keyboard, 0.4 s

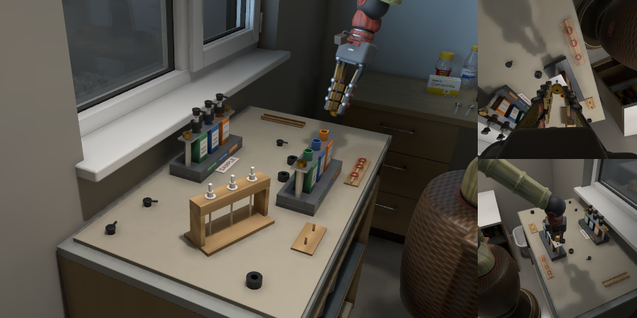R 286 447 1181, -26 94 -23, 64 -1 -77, 23. Base. Camera 655, 2 47 88, 100 -3 0

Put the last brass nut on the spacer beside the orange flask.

> a12 f29 s10 x9
